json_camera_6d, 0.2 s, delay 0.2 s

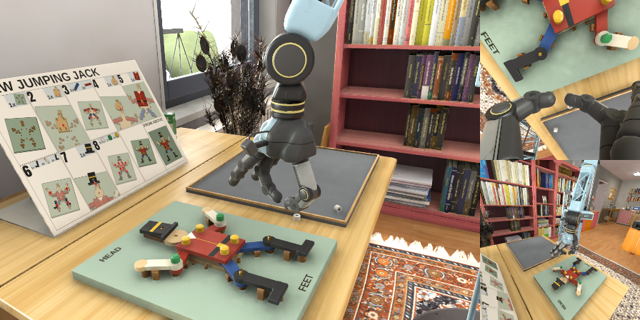R 84 84 745, 0 93 37, -60 -30 74, 14, tips 0 -20 158, 30 123 158, 0 18 160, -30 121 161. Base. Camera 421, -1 -94 -35
{"arm": {"position": [0.084, 0.084, 0.745], "rotation": [-0.800, 0.224, -0.557, -0.601, -0.296, 0.743], "gripper": 0.014, "thumb": [0.000, -0.020, 0.158], "index": [0.030, 0.123, 0.158], "middle": [0.000, 0.018, 0.160], "ring": [-0.030, 0.121, 0.161]}, "base": [0.000, 0.000, 0.000]}

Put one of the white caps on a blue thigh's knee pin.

{"arm": {"position": [0.111, 0.084, 0.807], "rotation": [-0.531, 0.307, -0.790, -0.847, -0.178, 0.500], "gripper": 0.017, "thumb": [0.000, -0.021, 0.159], "index": [0.030, 0.125, 0.156], "middle": [0.000, 0.019, 0.160], "ring": [-0.030, 0.126, 0.157]}, "base": [0.000, 0.000, 0.000]}
